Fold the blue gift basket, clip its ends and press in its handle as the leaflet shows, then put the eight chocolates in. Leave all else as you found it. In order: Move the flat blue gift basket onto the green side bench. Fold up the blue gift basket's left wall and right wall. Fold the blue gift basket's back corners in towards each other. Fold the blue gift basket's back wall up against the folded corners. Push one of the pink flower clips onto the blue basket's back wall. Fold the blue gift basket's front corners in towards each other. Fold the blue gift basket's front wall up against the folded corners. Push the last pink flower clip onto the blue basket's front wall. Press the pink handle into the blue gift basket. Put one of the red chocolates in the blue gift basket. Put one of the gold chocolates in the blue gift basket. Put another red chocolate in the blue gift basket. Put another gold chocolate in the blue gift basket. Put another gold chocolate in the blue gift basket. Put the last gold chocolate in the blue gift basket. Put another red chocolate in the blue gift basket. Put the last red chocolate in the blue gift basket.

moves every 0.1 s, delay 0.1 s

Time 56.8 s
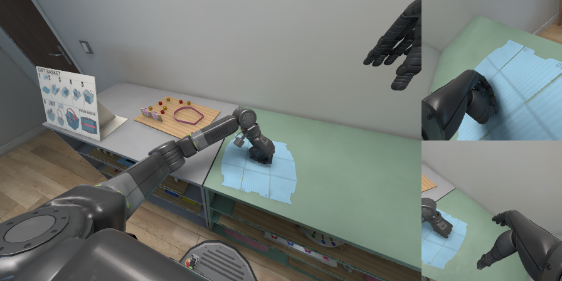C547 R585525320500600500539500592096t515488623i521606624m504606625r487607622l472604602e622521252 L556627341500600500411500546000t517466606i519448608m507455562r490457556l478458551e467594325 E522544

Lt500505500i499490500m500502507l500501503
Lt500501500m499501508r500502507l501502505
Lt500498500m499501507
Lm500500505r500500504l500500502
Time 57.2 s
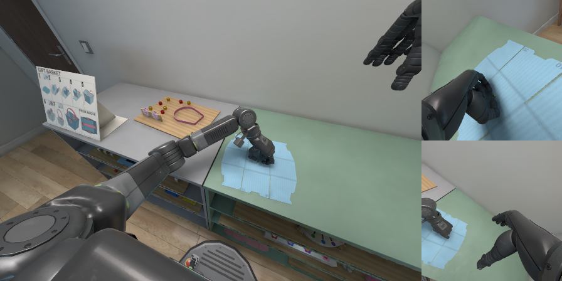C547 R585524320500600500539500592096t515488623i521606624m504606625r487607622l472604602e622521252 L556627341500600500411500546010t517472606i518437608m507456569r490459560l478460554e467594325 E522544

Lm500500502r500500502l500500502
Lm500500502r500500502
Lm500500501r500500502
Ll501500502
L498496500
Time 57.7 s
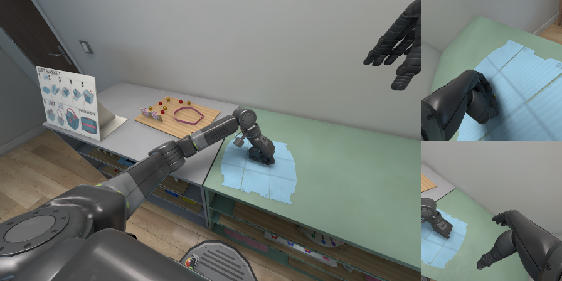C547 R585524320500600500539500592096t515488623i521606624m504606625r487607622l472604602e622521252 L556627341500600500411500546008t517470606i518436608m506457574r490459565l478461558e467594325 E522544

L494481502
L488465505
L477459508
L468465511
